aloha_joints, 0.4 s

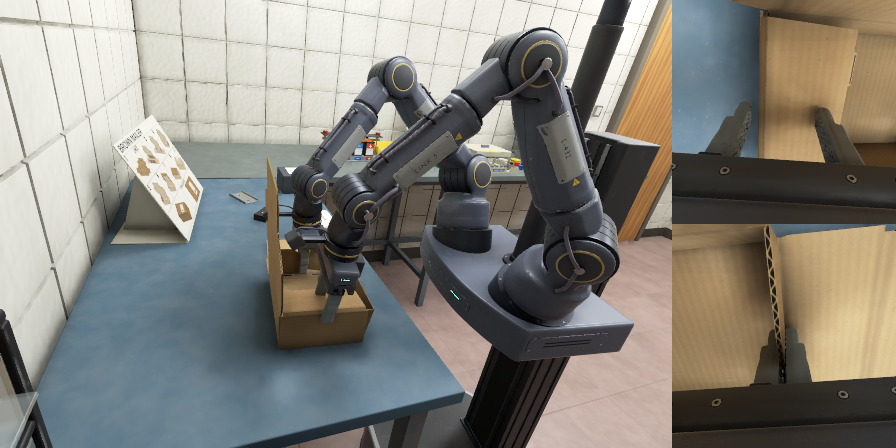R joints -17 52 -8 90 -20 44 25, 509 -100 23, 0 0 -100, 3 -100 0, 3. L joints -37 44 -39 100 20 40 -8, 500 128 89, 12 -13 -98, 1 -99 13, 59. Torso joints 577. Base. Camera 637 675 516, -23 -88 -42, -97 20 10
[-0.637, 0.762, -0.688, 1.738, 0.354, 0.700, -0.146, 0.54, -0.297, 0.905, -0.131, 1.578, -0.350, 0.764, 0.443, 0.03, 0.577, 0.000, 0.000, 0.000]

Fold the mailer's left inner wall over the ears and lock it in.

[-0.640, 0.761, -0.690, 1.741, 0.352, 0.699, -0.145, 0.54, -0.291, 0.917, -0.131, 1.575, -0.350, 0.759, 0.440, 0.04, 0.577, 0.000, 0.000, 0.000]
